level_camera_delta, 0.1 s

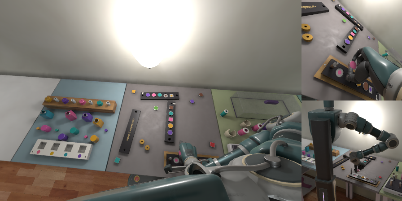R 155 702 104, 0 100 0, 8 0 100, 14, tips 17 27 106, 17 67 108, 6 45 62, -10 43 56, -22 42 51. Base. Camera 752, 0 85 52, 100 0 0

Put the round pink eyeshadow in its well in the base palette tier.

R483512474500501500486t500506498i501495498m500500500r500500500l501500500 B500500500
